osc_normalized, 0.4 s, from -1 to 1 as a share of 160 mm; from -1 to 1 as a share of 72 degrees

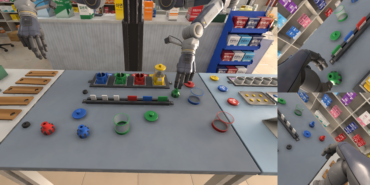R 415 -387 203, 0 0 -100, 95 33 0, 67, tips 15 6 125, 24 88 125, 6 88 125, -10 40 66, -21 39 60. L 468 236 79, 0 0 -100, -96 27 0, 36, tips 15 -21 125, 24 -72 125, 6 -72 126, -10 -40 67, -22 -39 60. Base. Camera 982 36 445, -77 1 -64, 0 100 2

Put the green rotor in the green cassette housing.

[0.000, 0.000, 0.000, 0.000, 0.000, 0.000, -0.39, 0.000, 0.000, 0.000, 0.000, 0.000, 0.000, 0.000, 0.000, 0.000, 0.000, 0.000, 0.000, 0.000, 0.000, 0.000, 0.005, 0.000, -0.036, 0.000, 0.000, 0.000, 0.25, 0.000, 0.000, 0.000, 0.000, 0.000, 0.000, 0.000, 0.000, 0.000, 0.000, 0.000, 0.000, 0.000, 0.000, 0.000, 0.000, 0.000, 0.000]
